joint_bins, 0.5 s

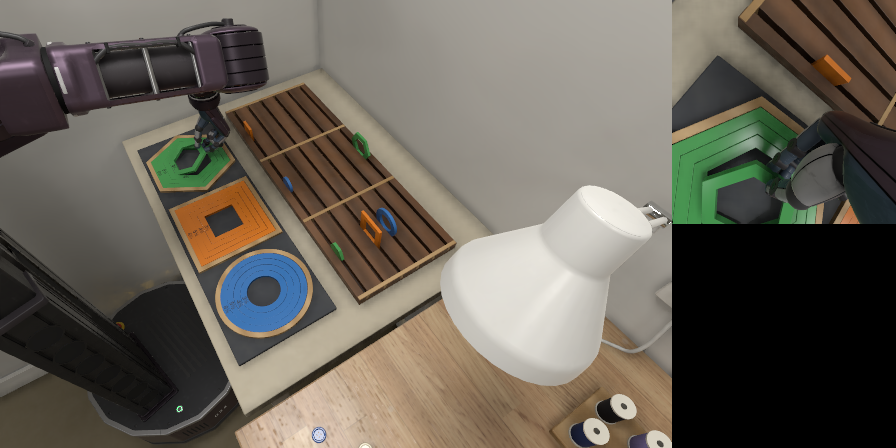R joints 80 18 -117 97 81 -65 103, 369 2 907, -65 18 -74, 68 -31 -67, 4, tips 12 30 105, 20 45 106, 5 47 106, -8 36 47, -18 36 42. Torso joints 790. Base. Camera 78 -711 1567, 42 40 -82, 68 -73 -1

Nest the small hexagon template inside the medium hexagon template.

136 114 107 156 66 117 194 63 129 123 128 128 137 127 128 133 129 128 127 133 128 127 130 128 128 128 128
